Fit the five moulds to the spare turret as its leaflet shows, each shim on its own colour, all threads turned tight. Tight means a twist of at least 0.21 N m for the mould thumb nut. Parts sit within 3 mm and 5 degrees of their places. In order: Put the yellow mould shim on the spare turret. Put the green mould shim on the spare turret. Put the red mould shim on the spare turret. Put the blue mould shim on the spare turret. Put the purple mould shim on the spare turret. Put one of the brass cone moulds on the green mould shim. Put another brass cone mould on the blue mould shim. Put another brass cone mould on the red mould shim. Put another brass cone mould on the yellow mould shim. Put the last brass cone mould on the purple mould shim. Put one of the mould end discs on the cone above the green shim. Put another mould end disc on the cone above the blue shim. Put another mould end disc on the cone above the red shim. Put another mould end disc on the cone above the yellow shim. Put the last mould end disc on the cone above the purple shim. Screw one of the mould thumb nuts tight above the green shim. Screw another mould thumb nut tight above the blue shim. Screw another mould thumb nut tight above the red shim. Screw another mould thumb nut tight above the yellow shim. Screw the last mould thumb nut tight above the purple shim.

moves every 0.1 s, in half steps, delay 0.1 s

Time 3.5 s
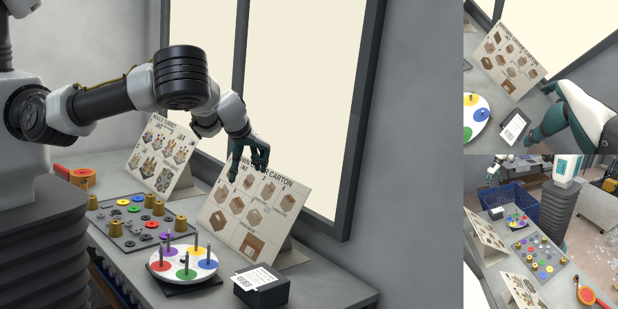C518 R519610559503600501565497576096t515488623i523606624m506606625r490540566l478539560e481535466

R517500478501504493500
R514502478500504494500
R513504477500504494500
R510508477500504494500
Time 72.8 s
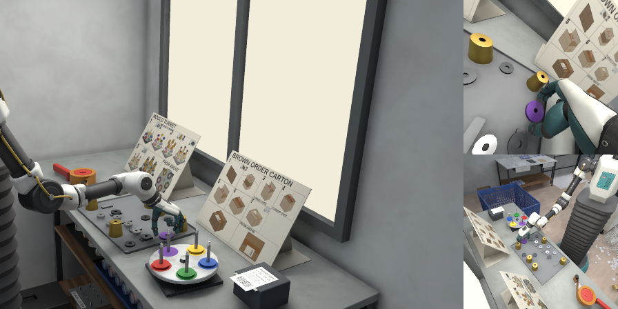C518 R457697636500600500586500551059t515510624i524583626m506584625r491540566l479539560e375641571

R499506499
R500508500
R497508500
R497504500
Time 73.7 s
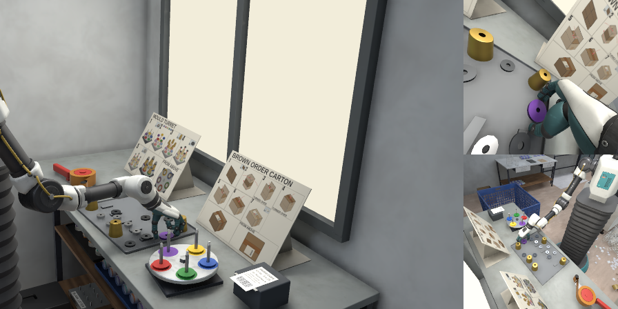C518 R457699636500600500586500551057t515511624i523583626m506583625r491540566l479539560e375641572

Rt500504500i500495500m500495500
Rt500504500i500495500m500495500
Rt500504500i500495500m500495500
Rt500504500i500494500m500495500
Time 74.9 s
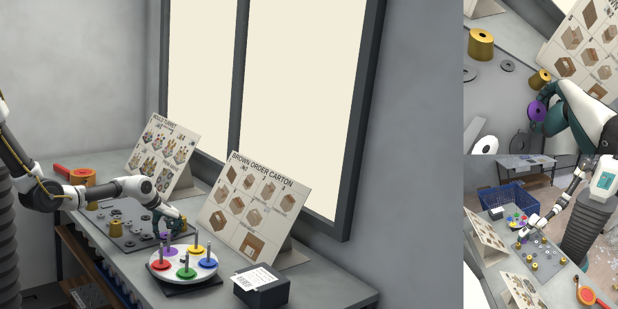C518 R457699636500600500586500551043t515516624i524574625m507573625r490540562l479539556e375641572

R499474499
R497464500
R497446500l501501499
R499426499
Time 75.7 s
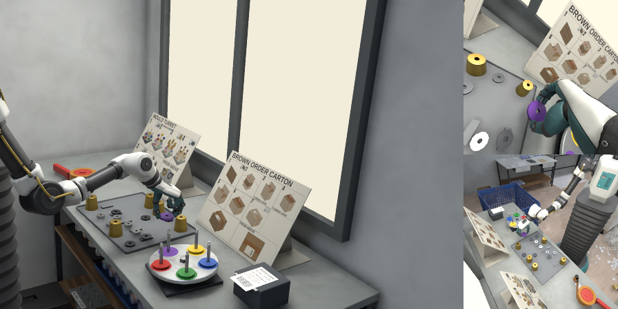C518 R458674631500600500588499547043t515516625i524574626m507573625r490541561l479540555e379641564

R515436400499510501500
R518452390499510501500
R518470384499510501500
R518476382500510500500
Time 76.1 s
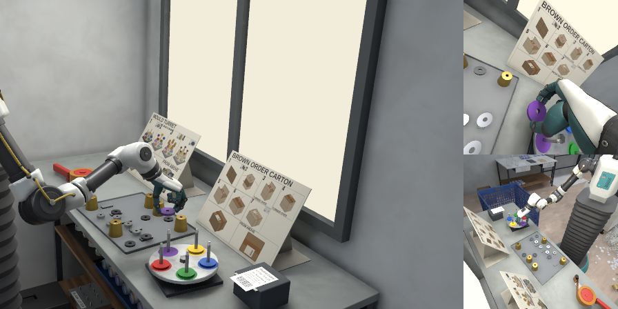C518 R461665610500600500591500541043t515516625i524574626m507573625r490541561l479540555e388635540

R515484387500510500500
R513490402500510500500
R508494437
R503496476
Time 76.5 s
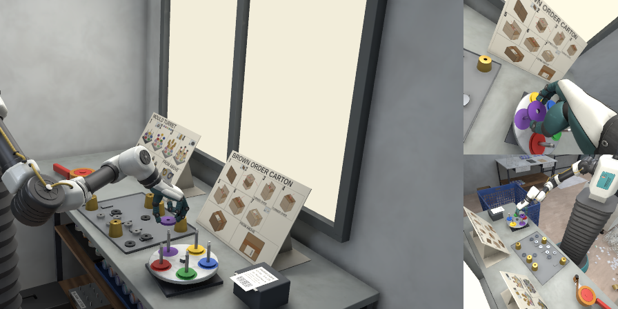C518 R464663591500600500593500536043t515516625i524574626m507573625r490541561l479540555e395620517

R500496500499500501500
hold
hold
R503512503t501506500
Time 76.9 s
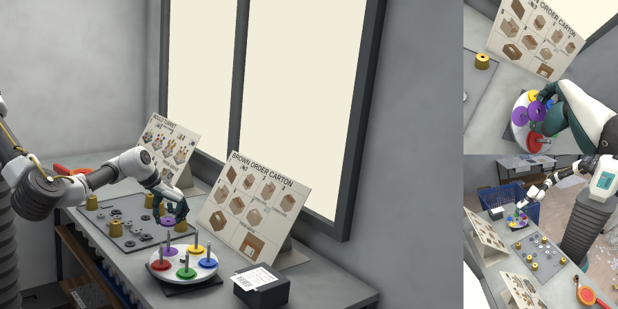C518 R464663590499600500593501536043t515516625i524574626m507573625r490541561l479540555e397614513

R505522507
R502524507
R500516506
R499512501
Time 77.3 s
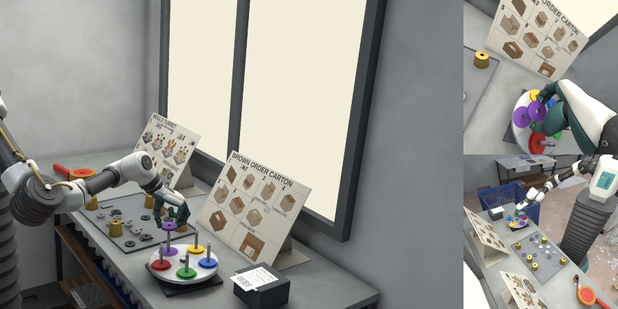C518 R465667591499600499593501536043t515516625i524574626m507573625r490541561l479540555e394620517

R499514501
R499522501
R499532501
R499548501
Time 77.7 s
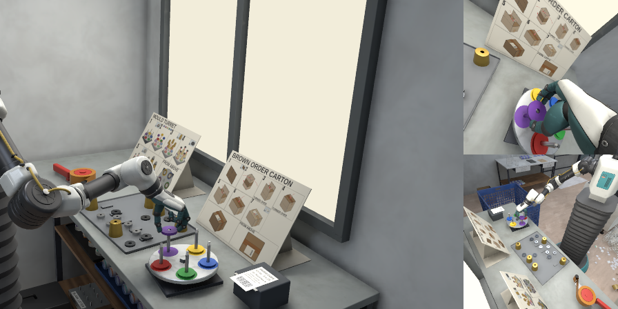C518 R465671591499600499593501536043t515516625i524574626m507573625r490541561l479540555e392622518

R499560501
R499562501
R499552501
R499536501
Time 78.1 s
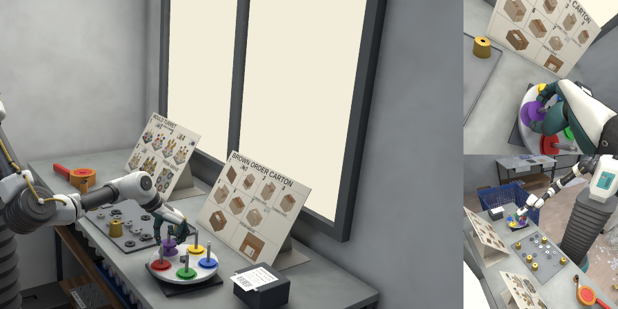C518 R465682591499600499593501536043t515516625i523573626m507573625r490541561l479540555e387629523

R499524501
R499510501
hold
hold
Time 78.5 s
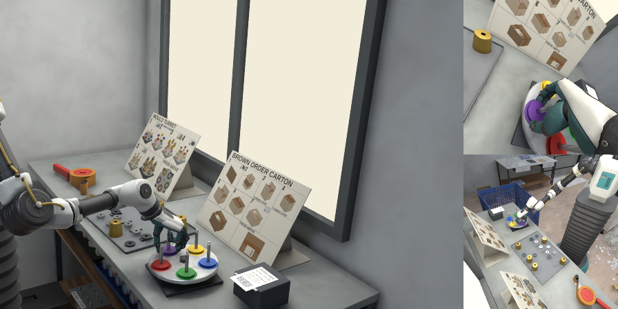C518 R465687591499600499593501536043t515516625i523573626m507573625r490541561l479540555e385632526

Rt499505499i500498500
hold
R499500501
R500500503
hold
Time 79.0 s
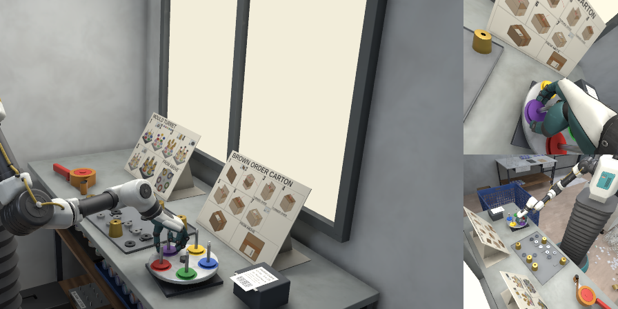C518 R465687591500600499593501536043t515515625i524573626m507573625r490541561l479540555e385632526

R500500503500500500500
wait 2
Rt501505500i500499500m500499500
Rt500502500i500499500
R499498501t500499500i500501500m500501500
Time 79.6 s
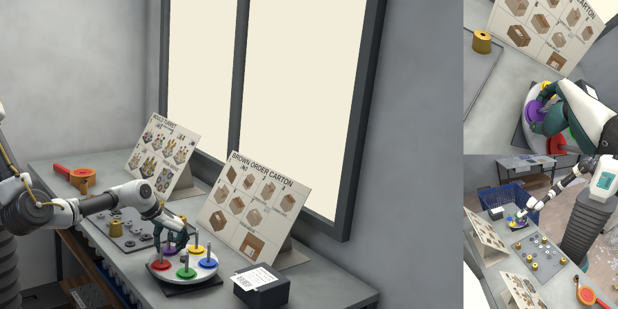C518 R465687591500600500593500535043t514515625i523573626m507573625r490541561l479540555e385632526

Rt500497500i500504500m500503500
Rt500495500i500506500m500506500
Rt500495500i500511500m500508500r500500502l500500502
Rt501499500i500511500l500499503
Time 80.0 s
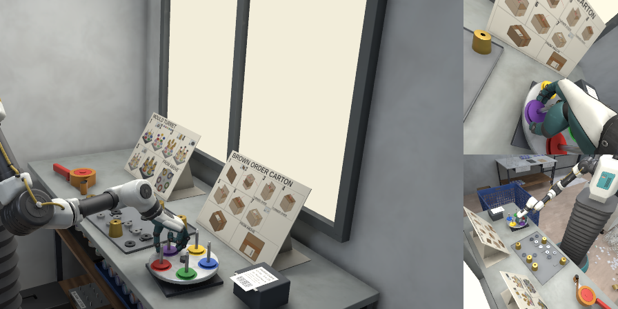C518 R465687591500600500593500536049t514512625i523575626m507576625r490541561l479540555e385632526

Ri500509499
Rr500500502l500499502
Rt500501500i500501500
R499494501i500496501m500501501r500500502l500500501
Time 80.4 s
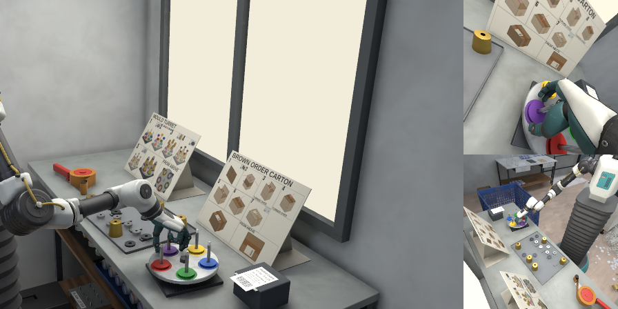C518 R465687591500600500593501536059t515510625i523587625m507581625r490541563l479539558e385632526

R499478501l500500501
R499458501r500499501
R499434501
R496418502500502500500i500499500
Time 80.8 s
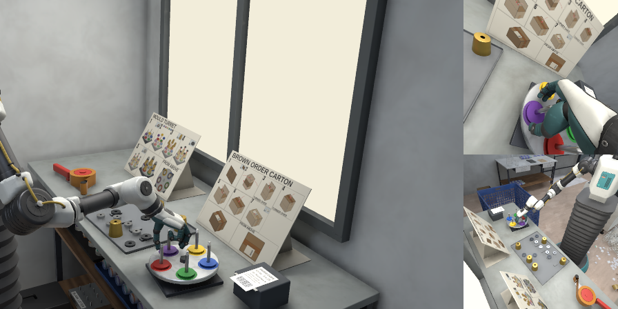C518 R465682591500600500594501535057t515511625i523583626m507583626r491540566l478539560e387629523

R487408502500514500500
R475412507500526500500
R453436514500532500500
R437460519500532500500
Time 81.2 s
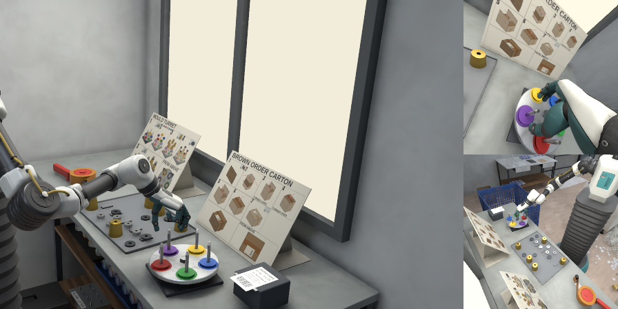C518 R463668591500600500596500527057t515511625i523582626m507583626r491540566l478539560e391624519

R450482514
R478492507499508501500
R497498500497502500500
hold
